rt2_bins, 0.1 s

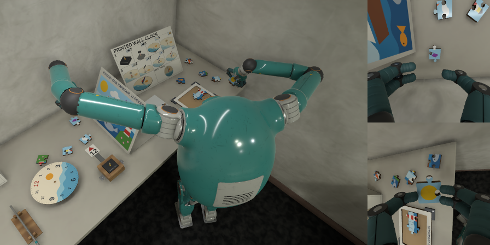R 501 -249 107, 49 0 -87, -69 -60 -39, 37, tips 0 -27 130, 12 27 131, -12 27 131. L 397 659 143, 4 4 -100, -53 85 1, 46, tips 0 32 129, 12 -30 131, -12 -31 131. Base. Camera -486 329 1077, 58 -17 -80, -20 -98 7

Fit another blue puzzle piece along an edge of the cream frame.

0 128 128 128 128 128 128 210 128 128 128 128 128 128 128 128 128 127 133 109 126 130 130 163 128 128 128 128 128 128 128 128 128 128 128 128
